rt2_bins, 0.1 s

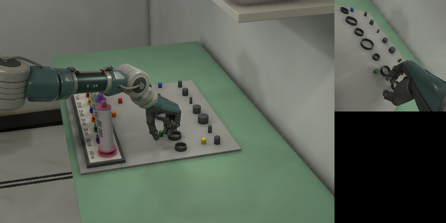R 617 -181 50, 0 0 -100, 80 60 0, 23, tips 15 28 124, 24 66 125, 6 66 126, -10 40 66, -21 39 59. Camera 590 -1510 805, 3 89 -46, 100 -4 -2

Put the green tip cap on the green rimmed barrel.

0 128 128 128 128 128 128 195 128 128 128 128 128 128 128 128 128 128 128 128 128 128 128
